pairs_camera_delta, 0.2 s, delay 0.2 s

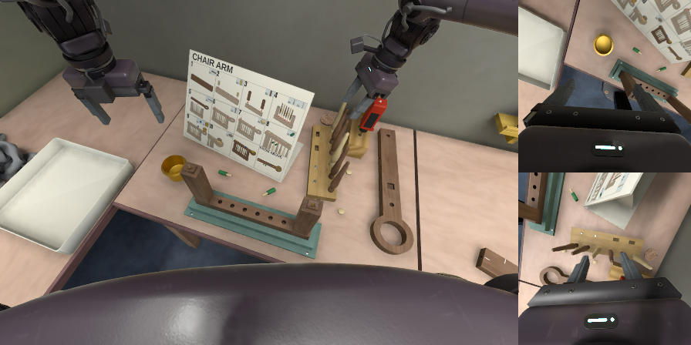R 253 -182 600, -26 53 80, -7 -84 53, 58. L -280 -122 482, 0 52 86, 100 -3 2, 110. Base. Camera 684, 0 -51 -86

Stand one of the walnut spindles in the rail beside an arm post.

R: position x=+26 y=-27 z=+60 rotation rx=+0.5 ry=+11.5 rz=+13.9 | L: position x=+0 y=+0 z=+0 rotation rx=-0.1 ry=+0.0 rz=+0.0 | base forward=+0 left=+0 turn_left=+0.0
